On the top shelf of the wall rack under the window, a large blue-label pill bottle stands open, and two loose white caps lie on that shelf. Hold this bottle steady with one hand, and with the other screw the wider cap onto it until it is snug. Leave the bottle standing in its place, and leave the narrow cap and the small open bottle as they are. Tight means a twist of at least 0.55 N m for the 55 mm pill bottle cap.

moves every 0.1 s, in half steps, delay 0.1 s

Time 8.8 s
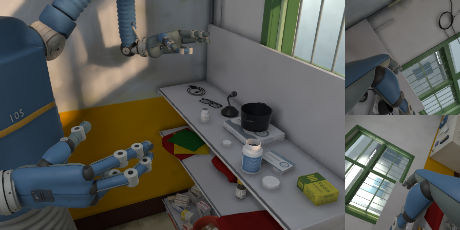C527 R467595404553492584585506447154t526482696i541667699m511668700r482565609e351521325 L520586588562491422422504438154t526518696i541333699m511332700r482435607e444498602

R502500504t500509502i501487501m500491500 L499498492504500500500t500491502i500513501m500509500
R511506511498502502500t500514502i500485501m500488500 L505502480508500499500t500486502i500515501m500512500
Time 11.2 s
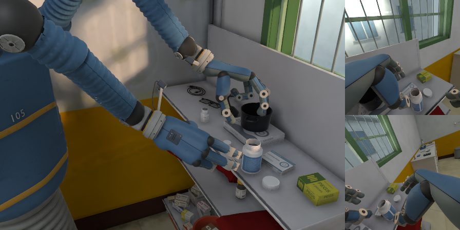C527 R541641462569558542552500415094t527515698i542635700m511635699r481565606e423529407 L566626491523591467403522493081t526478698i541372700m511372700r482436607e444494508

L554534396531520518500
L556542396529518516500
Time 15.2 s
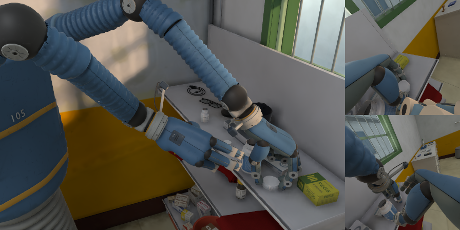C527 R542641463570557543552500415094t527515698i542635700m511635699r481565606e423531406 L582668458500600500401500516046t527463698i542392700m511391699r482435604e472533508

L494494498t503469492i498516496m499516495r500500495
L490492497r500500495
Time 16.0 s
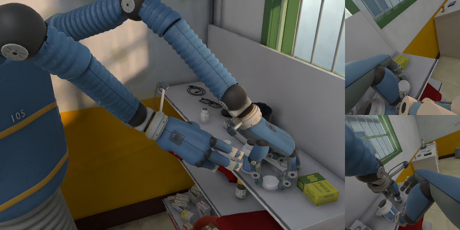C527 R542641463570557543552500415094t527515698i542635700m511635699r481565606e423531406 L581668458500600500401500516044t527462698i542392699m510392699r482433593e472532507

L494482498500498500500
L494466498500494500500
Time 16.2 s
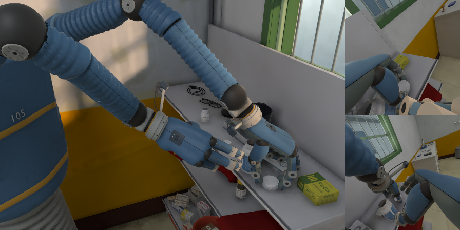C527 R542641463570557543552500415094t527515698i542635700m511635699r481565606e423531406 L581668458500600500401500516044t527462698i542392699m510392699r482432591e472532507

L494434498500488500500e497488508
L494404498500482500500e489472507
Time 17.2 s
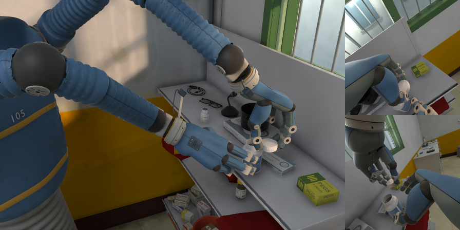C527 R557653472569558543553500415094t527515698i542635700m511635699r481565606e429551408 L577635465501600499405501468044t527462698i542392699m510392699r482432590e457513501

R542536529t500505500i500495500m500495500e511614519 L469486546502456502500
R531526520i500495500e505600514 L468492548502454502500e511526487
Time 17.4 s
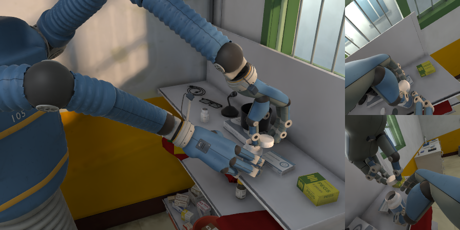C527 R563658475569558543553500415091t527516698i542633700m511634699r481565606e431561410 L575633469501600499411500455044t527462698i542392699m510392699r482432590e455512499

R521518512t500504500i500495500m500495500e503578514 L471496546502456502500e510532479
R517514509t500503500i500495500m500495500 L473498542504460502500e513536481
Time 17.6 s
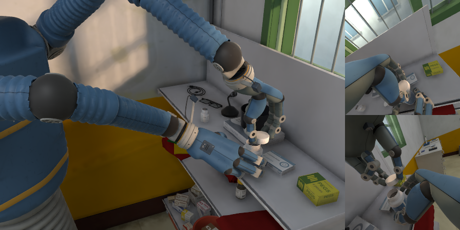C527 R566660477569558543552500415085t527519698i542630700m511630699r481565606e432569411 L573633474501600498418500442044t527462698i542392699m510392699r482432590e453511497

R510508507t500503500i500495500m500495500 L478498532504468502500
Rt500504500i500495500m501495500 L484498523504478502500
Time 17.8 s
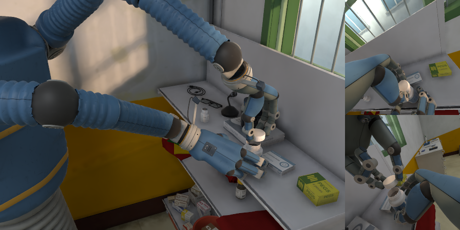C527 R568662478569558543552500415080t527521698i542626700m511627699r481565606e432574412 L571633478501600499426500433044t527462698i542392699m510392699r482432590e452512495

Ri500495500m501495500 L489498513502488502500
Rt499504500i500495500m500495500
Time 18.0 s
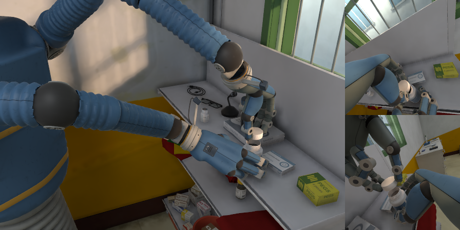C527 R569662478570557543552500415074t527523698i542623700m511624699r481565606e432575413 L570633480501600500431500428044t527462698i542392699m510392699r482432590e452512494

Rt499504500i500495500m500495500 L496496500t501469492m500514495r500499500
Rt500505500i500495500m500495500
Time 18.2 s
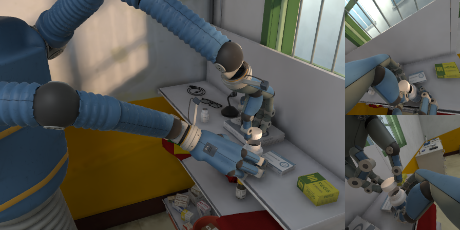C527 R568662478570557543552500415069t527525698i542620700m511621699r481565606e432575413 L569633480500600500432500427044t527462698i542392699m510392699r482432590e452513494

Rt500505500i500495500m500495500
Rt500500499i500495500m500495500
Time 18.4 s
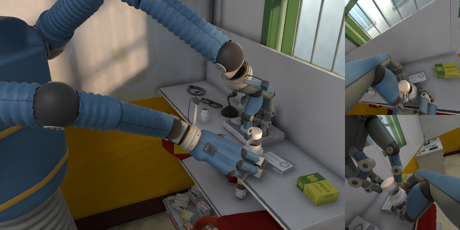C527 R568662478570557543552500415064t526528698i542617700m511618699r481565606e432575413 L570633480500600500431500427044t526462698i542392699m510391699r482431590e452513494

Rt500501500i500499500m499500500
R496496500t501512498i500495499m500497499r500500498 L496498500
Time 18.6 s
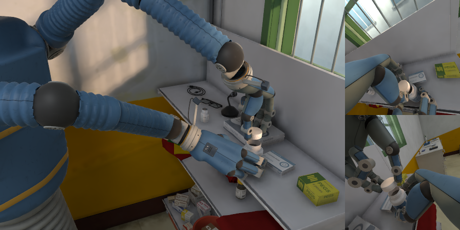C527 R568662478570557543552500415063t526527698i542616700m511615700r481565606e432575413 L570633480500600500431500427044t526462698i542392699m510391699r482431590e453513494

Rt502525496i499491498m500492497r500500495 L498506498
Rt502533494i498485497m500486496 L502518496
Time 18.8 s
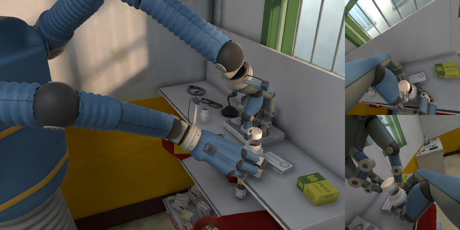C527 R568662478570557543552500415061t526529698i542616700m511616699r481565605e432575413 L570633480500600500431500427044t526462698i542392699m510391699r482431590e453513494

Rr500500495 L502528496
Rt503531494i498483497m499484496r500500495 L502530498502500498500
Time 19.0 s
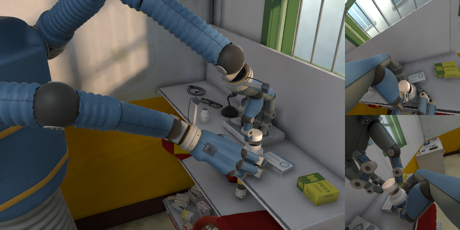C527 R568662478570557543552500415058t526532698i541616700m511616699r481565602e432575413 L570635480500600500431500427044t526462698i542392699m510391699r482431590e453514494

L500524500500494498500
Rr500501496 L500512500500488498500
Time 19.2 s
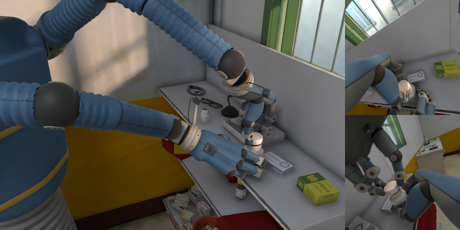C527 R569662478570557543552500415057t526532698i541615700m511615699r481565598e432575413 L571639480500600500432500427044t526462698i542392699m510391699r482431590e454516493

Rr500501496 L496502502500482498500
L492500501500480500500
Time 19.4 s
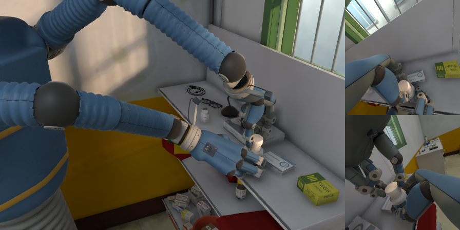C527 R568662478570557543552500415057t526532698i541615700m511615699r481565596e432575413 L571640480500600500435500424044t526462698i542392699m510391699r482431590e455518492

Rr500501496 L490498497500478500500
L492500493500476500500
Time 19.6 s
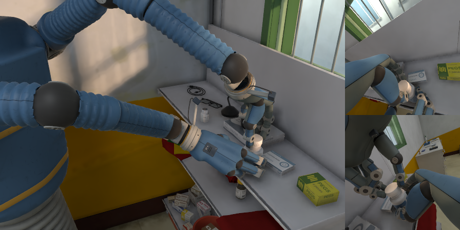C527 R568662478570557543552500415057t526532698i541615700m511615699r481566594e432575413 L571640480500600500440500420044t526462698i542392699m510391699r482431590e455520491

Rr500502497 L496500494500476500500
L500500494500478500500
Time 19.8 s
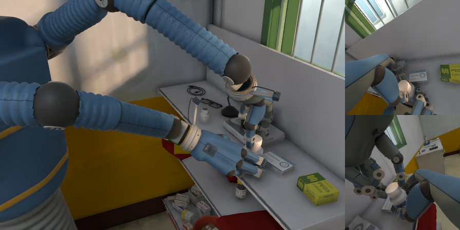C527 R568662478570557543552500415057t526532698i541615700m511615699r481567591e432575413 L570640480500600500447500415044t526462698i542392699m510391699r482431590e456523490

L502498500500478500500
L500500502500478500500
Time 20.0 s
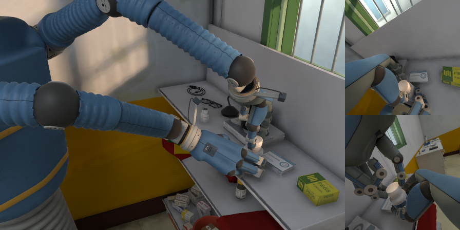C527 R568662478570557543552500415057t526532698i541615700m511615699r481568590e432575413 L571641479500600500453500412044t526462698i542392699m510391699r482431590e458526490

L496504504500480500500
L492508501500482500500
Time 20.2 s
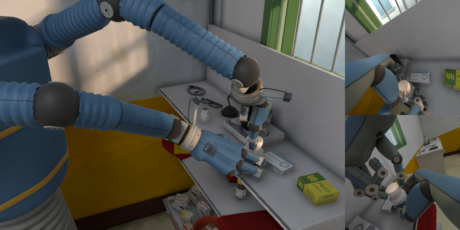C527 R568662478570557543552500415057t526532698i541615700m511615699r481568590e432575413 L571641480500600500460500408044t526462698i542393699m510391699r482431590e460529489

L492510499500488500500
L494510500
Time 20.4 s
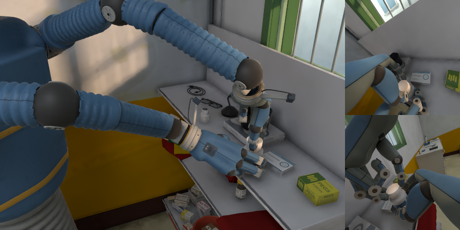C527 R568662478570557543552500415057t526532698i541615700m511615699r481568590e432575413 L571642480500600500466500406044t526462698i542393699m510391699r482431590e461532489

L496506500
Rt502533493i499482496m500484495r500501500
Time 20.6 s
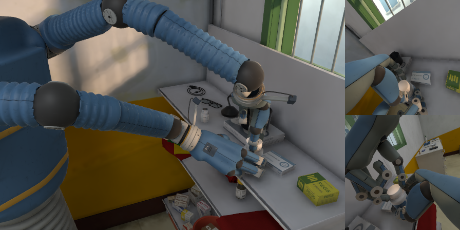C527 R568662478570557543552500415057t526532698i541615700m511615699r481568590e432575413 L571643480500600500467500406044t526462698i542393699m510391699r482431590e461534489

hold
hold
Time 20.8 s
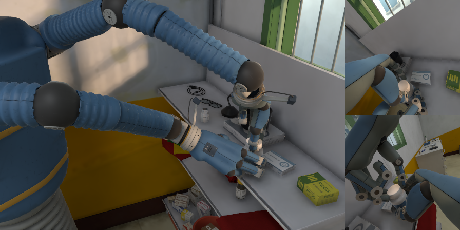C527 R568662478570557543552500415057t526532698i542615700m511615699r481568590e432575413 L571643480500600500467500406044t526462698i542393699m510391699r482431590e462534489

hold
hold
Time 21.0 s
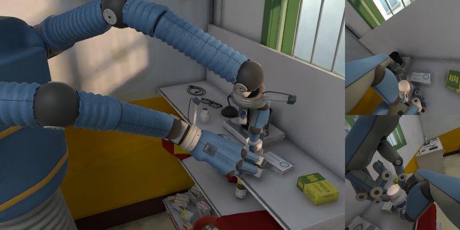C527 R568662478570557543552500415057t526532698i542615700m511615699r481569590e432575414 L571643480500600500467500406044t526462698i542393699m510391699r482431590e462534489

L496500500500504500500
L496500500500524500500
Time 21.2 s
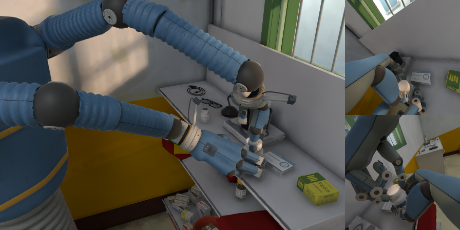C527 R568662478570557543552500415057t526532698i542615700m512615699r481569590e432575413 L571643480500600500467500406044t526462698i542393699m510391699r482431590e462534489

L496500500500550500500e491462511
L498500502502578498500e489428539
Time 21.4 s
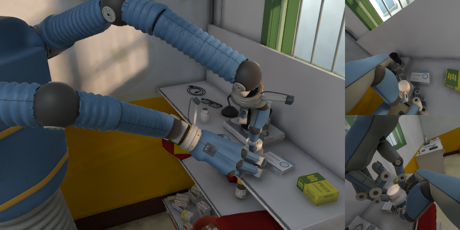C527 R569662478570557543552500415057t526532698i542615700m512615699r481569590e432575413 L571643480500600500459500409044t526462698i542393699m510392699r482431590e461532489

L496500500500594498500
L496502500500606498500
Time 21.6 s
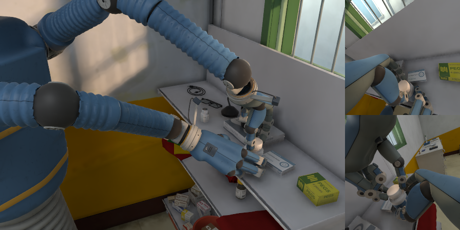C527 R569662478570557543552500415057t527532698i542615700m512614699r481569590e432575414 L571643480500600501437500422044t526462698i542393699m510392699r482431590e458524492

L496502498500612500500e510438583
L494502498500608500500
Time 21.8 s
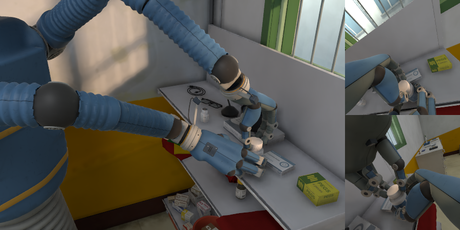C527 R569662478570557543552500415057t527532698i542615700m512615699r481569590e432575414 L571643480500600500414500448044t526462698i542393699m510392699r482431590e456515498

L496502498500594498500
L496502498498582498500
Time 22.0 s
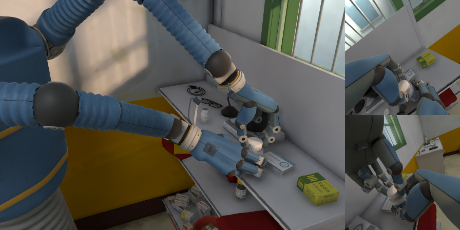C527 R569662478570557543552500415057t527532698i542615700m512615699r481569590e432575414 L571643480499600501402500481044t526462698i542393699m510392699r482431590e457508506

L496502498498574500500
L496502498498568500500e568526645
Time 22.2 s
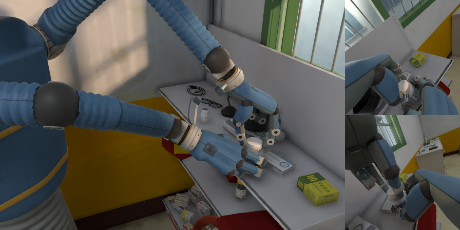C527 R569662478570557543552500415057t527532698i542615700m512615699r481569590e432575414 L571643480500600501400500506044t526462698i542393699m510392699r482431590e459505516

L498502500498562500500
L496502498498558500500e569564655
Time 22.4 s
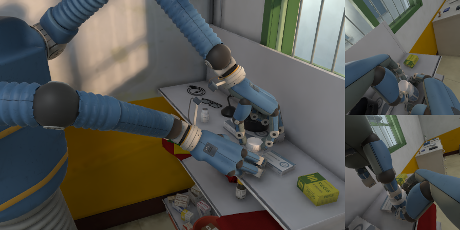C527 R569662478570557543552500415057t527532698i542615700m512615699r481569590e432575414 L571643479500600502404499527044t526462698i542393699m510392699r482431590e464505528

L496502498496558500500e568586663
L496502498496558500500
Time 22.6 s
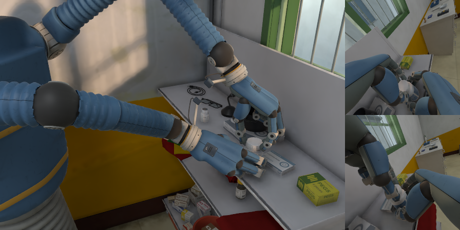C527 R569662478570557543552500415057t527532698i542615700m512615699r481569590e432575413 L571643479500600502410499544044t526462698i542393699m510392699r482431590e468508541

L496502498496558500500
L498502500496558502500
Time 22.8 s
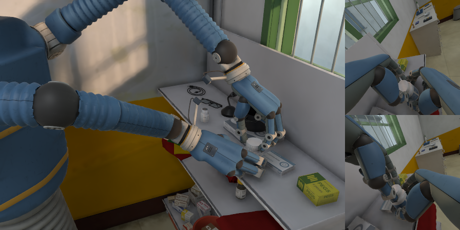C527 R569662478570557543552500415057t527532698i542615700m512615699r481569590e432575413 L570643479500600502420499560044t526462698i542393699m510392699r482431590e473514555

L498502500496558502500
L498502502494560502500
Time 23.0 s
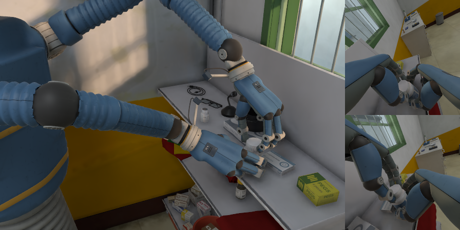C527 R569662478570557543552501415057t527532698i542615700m511615699r481569590e432575413 L570643479500600503433498574044t526462698i542393699m510392699r482431590e477524567

R494496500 L498502502494564502500
L496502502494566502500
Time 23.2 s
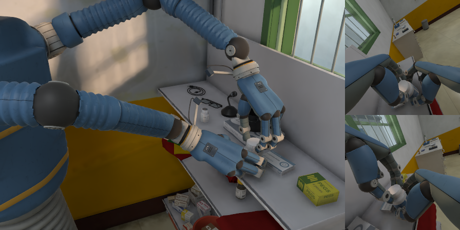C527 R569662478570557543552501415057t527532698i542615700m512615699r481569590e432575413 L571643479500600503448498585044t526462698i542393699m510392699r482431590e481535575

L496502500496568502500
L496502500496568500500
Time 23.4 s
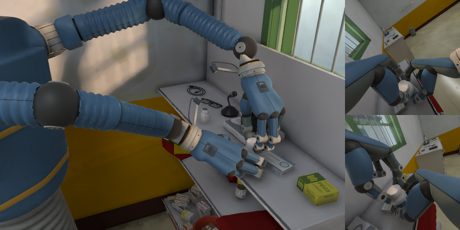C527 R569662478570557543552500415057t527532698i542615700m512615699r481569590e432575413 L571643479500600502468498595044t526462698i542393699m510392699r482431590e483545578

R494496502 L496502498496558500500
L494502498498536500500
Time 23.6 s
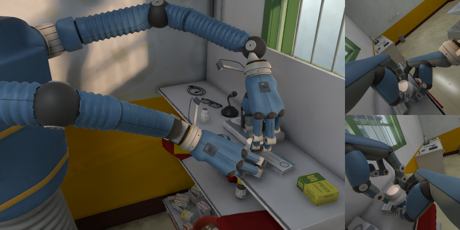C527 R569662478570557543552500415057t527532698i542615700m512615699r481569590e432575413 L571644479501600501489499599044t527462698i542393699m510392699r482431590e485553575

hold
L494500498
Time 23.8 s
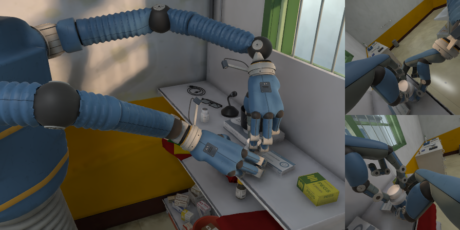C527 R569662478570557543552500415057t527532698i542615700m512615699r481569590e432575413 L571644479501600500499500600044t527462698i542393699m510392699r482431590e487557571

L496500498
hold
Lt501481496i499509498m500508498
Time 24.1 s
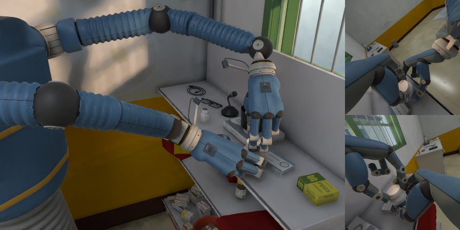C527 R569662478570557543552500415057t527532698i542615700m512615699r481569590e432575413 L570644479500600500499500600044t527462698i542393699m510392699r482431590e487557570

L496498500t500497500i500502500m500502500
Lt500501500i500499500m500499500
L496496500t500502500i500497500m500497500
L496496500500490500500t500502500i500496500m500496500
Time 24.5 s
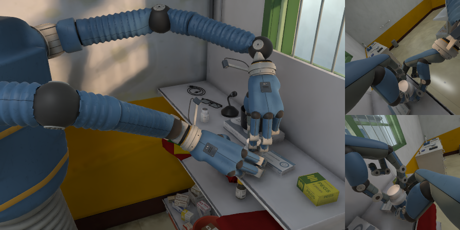C527 R569662478570557543552500415057t527532698i542615700m512615699r481569590e432575413 L570643479500600500499500600047t527464698i542392700m511391699r482431590e487557570

L496496500500468500500t500505500i500492500m500493500r500501502
L496494500500448500500t499508500i500490500m500491500r500502508
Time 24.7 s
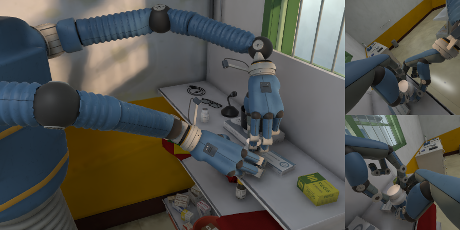C527 R569662478570557543552500415057t526532698i542615700m512615699r481569590e432575413 L571644479500600500498500600051t527466698i542390700m511389699r482431590e487556571

L494492502498438498500r500504510e485456537
L494492500498434498500t500502500r500503511e484448523
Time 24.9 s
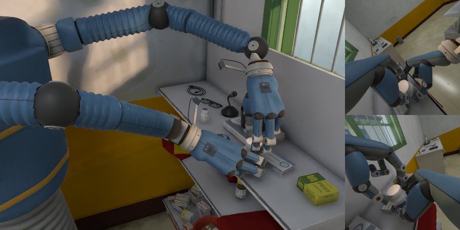C527 R568662478570557543552500415057t526532698i542615700m512615699r481569590e432575413 L571644480500600501483499598061t527470698i542384700m511384699r482432593e485552575

L494492498498434498500t500498500r500502508
L494494496500438498500
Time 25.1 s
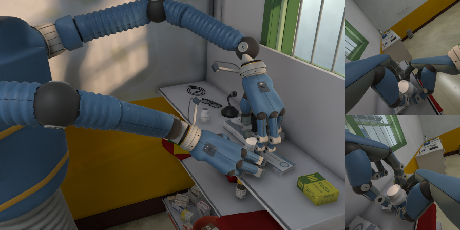C527 R568662478570557543552500415057t526532698i542615700m512615699r481569590e432575413 L571644480500600501462499593067t526473698i542380700m511380699r482435601e483546579

R496496496 L494494496500442498500r500500503
L496494498500446498500
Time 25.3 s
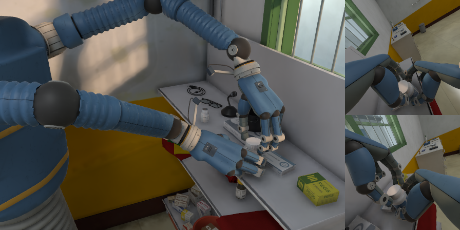C527 R568662478570557543552500415057t526532698i542615700m512615699r481569590e432575413 L571644479500600500444500583066t526471698i542380700m511380699r482436605e481537578

L496494498502448498500
L496492500502448498500
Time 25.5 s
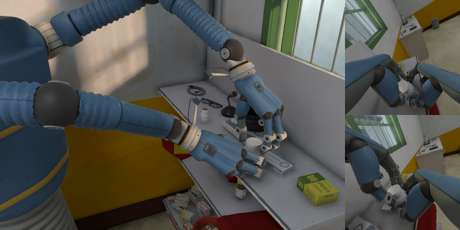C527 R568662478570557543552500415057t526532698i542615700m512615699r481569590e432575413 L570644479500600499430500571065t526471698i542380700m511380699r482435606e478527572

L496492500504446498500e469426351
L496492500504446498500e467446349
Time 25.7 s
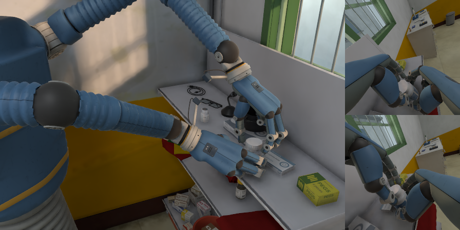C527 R568662478570557543553500415057t526532698i542615700m512615699r481569590e432575413 L570644479500600498419501559065t526471698i542380700m511380699r482435606e474517561

L496494498506446498500e467468351
L496494498506446498500e470486361
